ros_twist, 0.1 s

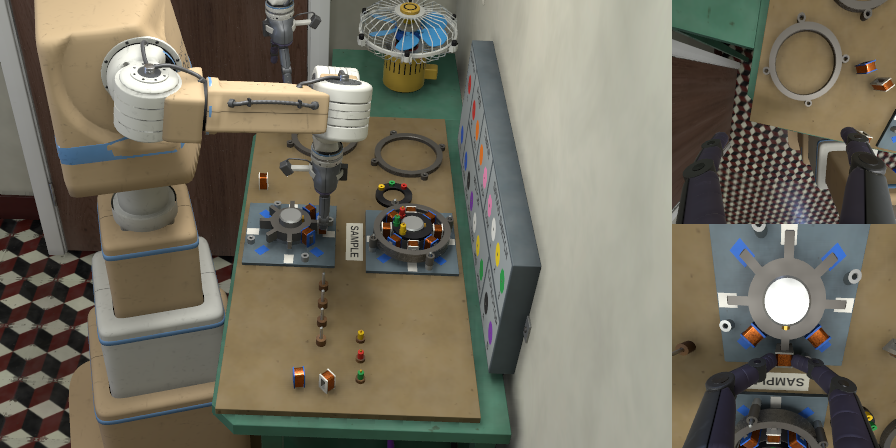R 341 -100 885, -2 0 -100, 28 96 0, 14, tips 0 -16 145, 0 15 145. L 337 271 987, 0 0 -100, 0 -100 0, 126, tips 0 75 146, 0 -74 147. Base. Camera -10 -1384 2049, 21 72 -66, 97 -26 3

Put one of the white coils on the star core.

right_twist: {linear: {x: -0.033, y: 0.013, z: -0.004}, angular: {x: 0.00, y: 0.00, z: 0.00}}
right_gripper: {position: 0.000}
right_thumb: {thumb_x: 0.000, thumb_y: 0.000, thumb_z: 0.000}
right_index: {index_x: 0.000, index_y: 0.000, index_z: 0.000}
left_twist: {linear: {x: 0.000, y: 0.000, z: 0.000}, angular: {x: 0.00, y: 0.00, z: 0.00}}
left_gripper: {position: 0.126}
left_thumb: {thumb_x: 0.000, thumb_y: 0.000, thumb_z: 0.000}
left_index: {index_x: 0.000, index_y: 0.000, index_z: 0.000}
cmd_vel: {linear: {x: 0.000, y: 0.000}, angular: {z: 0.00}}
